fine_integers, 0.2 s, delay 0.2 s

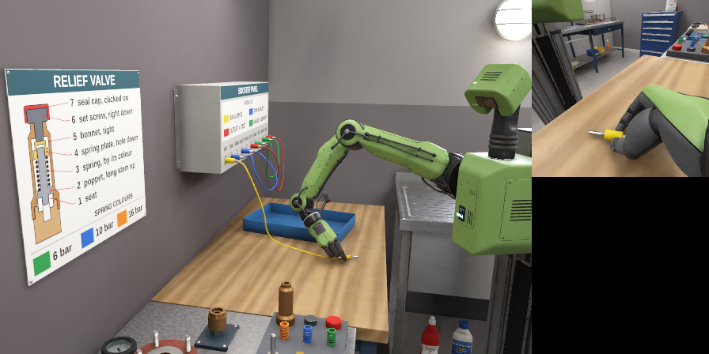R 346 -320 14, -57 2 -82, 6 100 -2, 2, tips 16 35 124, 16 60 125, 7 44 63, -10 43 56. Base. Camera 801 1068 599, -14 -97 -22, -99 14 1
34628,-31985,1419,-813,-25273,1,225,1587,3514,12371,1607,6032,12489,672,4446,6312,-1006,4308,5577,0,0,0

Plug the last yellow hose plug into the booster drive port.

34545,-32017,3461,-568,-25207,-756,52,1572,4065,12228,1694,5492,12347,672,4546,6212,-1008,4310,5569,1,0,1
